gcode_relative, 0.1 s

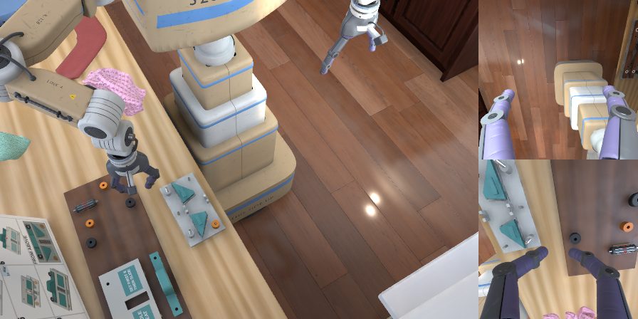R 336 -391 814, 1 1 -100, -25 -97 -1, 29, tips 0 -23 146, 0 23 146. L 356 200 972, 0 0 -100, 0 -100 0, 126, tips 0 75 146, 0 -74 147. Base. Camera 885 -406 1778, -44 24 -86, 50 87 -1

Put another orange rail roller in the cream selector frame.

T1 G91 G1 X-17.8 Y-14.9 Z0.4 A0.2 B0.0 C-2.4 S29.0
